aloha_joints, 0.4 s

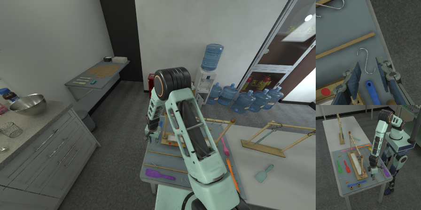R joints -31 51 3 109 -4 20 44, 403 258 833, -1 2 -100, 12 99 2, 34. Torso joints 456. Base. Camera 2 150 1599, 73 13 -67, 17 -98 0
[-0.545, 0.892, 0.057, 1.903, -0.078, 0.346, 0.772, 0.25, 0.456, 0.000, 0.000, 0.000]

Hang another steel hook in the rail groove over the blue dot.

[-0.543, 0.971, 0.053, 1.841, -0.080, 0.328, 0.765, 0.25, 0.456, 0.000, 0.000, 0.000]
